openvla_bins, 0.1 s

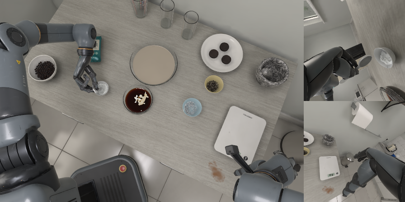R 285 170 621, 1 24 97, 95 -32 6, 96, tips 17 -13 122, 29 106 123, 6 107 125, -18 107 121. L -241 -54 978, 55 81 22, 83 -56 -2, 0, tips 17 -40 124, 24 -55 125, 6 -53 123, -14 -43 57. Camera 1053, -1 -24 -97

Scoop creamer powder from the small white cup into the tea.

128 128 128 128 128 128 255 128 128 128 128 128 128 128 128 128 128 128 128 128 128 129 128 128 128 0 128 128 128 128 128 128 128 128 128 128 128 128
